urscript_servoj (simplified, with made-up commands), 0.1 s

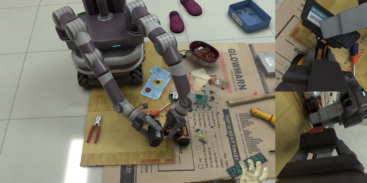R joints -35 84 36 16 148 31 -85, 593 252 98, 59 75 -31, -4 40 91, 80. L joints 26 85 -9 66 42 46 -120, 567 314 67, 20 -42 -89, -89 -46 1, 38. Torso joints 3. Camera 1331 279 1335, -63 -7 -77, -1 100 -9
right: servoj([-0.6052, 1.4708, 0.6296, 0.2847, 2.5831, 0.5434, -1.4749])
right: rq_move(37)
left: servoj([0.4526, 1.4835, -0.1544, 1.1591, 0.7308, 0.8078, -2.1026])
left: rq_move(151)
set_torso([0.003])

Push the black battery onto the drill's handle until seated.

right: servoj([-0.6107, 1.4826, 0.6130, 0.2784, 2.5945, 0.5255, -1.4815])
right: rq_move(65)
left: servoj([0.4521, 1.4849, -0.1564, 1.1547, 0.7274, 0.8266, -2.1003])
left: rq_move(177)
